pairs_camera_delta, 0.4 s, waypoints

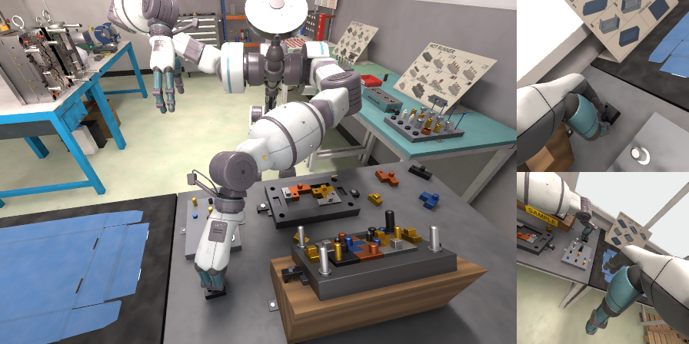R -267 -239 739, 1 77 64, 0 64 -77, 119, tips 21 -14 152, 30 130 154, 6 130 155. L -95 238 543, 0 78 63, 17 -62 77, 12, tips 21 -36 153, 23 -81 155, 8 -54 93. Base. Camera 573, -1 -77 -64

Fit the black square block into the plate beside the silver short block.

R: position x=+0 y=+0 z=+0 | L: position x=+0 y=-1 z=-1 grip=-7 thumb thumb_x=+0 thumb_y=-4 thumb_z=+0 index index_x=+0 index_y=+5 index_z=+0 middle middle_x=+0 middle_y=+0 middle_z=+0 | base forward=+0 left=+0 turn_left=+0.0
